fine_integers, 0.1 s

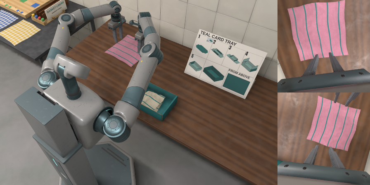R 718 127 94, -2 11 -99, 99 12 0, 46. L 742 363 59, -1 0 -100, -100 1 1, 46. Base. Camera -333 -737 1257, 48 42 -77, 62 -78 -4
71788,12734,9379,-20220,-22852,-1145,4568,74182,36275,5883,22043,-22310,-36,4588,0,0,0

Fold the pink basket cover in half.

73432,14169,6137,-21327,-21818,-1247,4568,74446,36371,4592,22007,-22343,-28,4588,1,5,2
